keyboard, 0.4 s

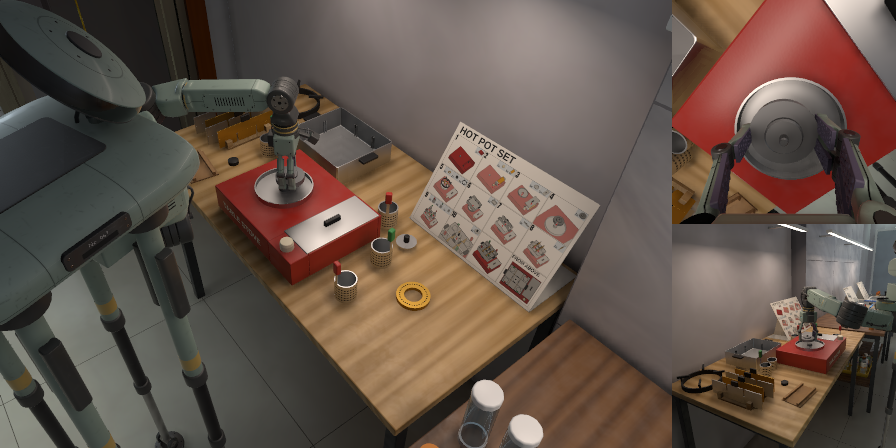R -124 947 1211, 2 100 2, -12 2 -99, 73. Base. Camera 1080, 0 68 73, 100 0 0

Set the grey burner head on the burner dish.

> a13 f4 s4 x10
